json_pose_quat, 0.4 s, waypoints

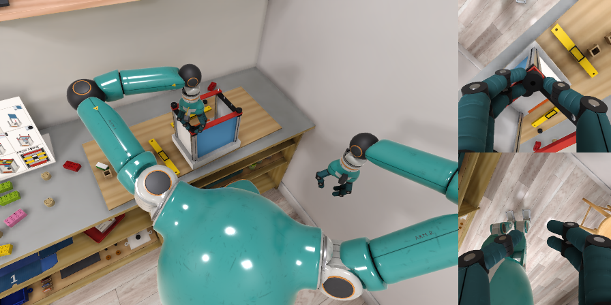R 298 -242 265, 3 1 -100, -6 -100 -1, 31, tips 0 -25 145, 12 23 147, -12 23 147. L 373 292 264, -1 0 -100, -15 99 0, 20, tips 0 19 146, 12 -18 146, -12 -18 147. Base. Camera -240 -3 1001, 59 13 -79, 32 -94 8
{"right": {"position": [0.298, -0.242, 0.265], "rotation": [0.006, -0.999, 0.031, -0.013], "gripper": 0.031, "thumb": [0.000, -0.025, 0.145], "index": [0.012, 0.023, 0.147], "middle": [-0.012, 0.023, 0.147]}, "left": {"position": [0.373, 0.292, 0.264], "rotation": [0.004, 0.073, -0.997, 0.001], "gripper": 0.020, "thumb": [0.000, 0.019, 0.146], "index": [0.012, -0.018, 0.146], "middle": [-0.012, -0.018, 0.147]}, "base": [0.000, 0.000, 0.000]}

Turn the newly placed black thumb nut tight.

{"right": {"gripper": 0.030, "thumb": [0.000, -0.024, 0.145], "index": [0.012, 0.023, 0.146], "middle": [-0.012, 0.023, 0.146]}, "left": {"position": [0.375, 0.291, 0.264], "rotation": [0.001, -0.369, -0.929, 0.004], "gripper": 0.002, "thumb": [0.000, 0.001, 0.139], "index": [0.012, -0.005, 0.142], "middle": [-0.012, -0.003, 0.142]}}
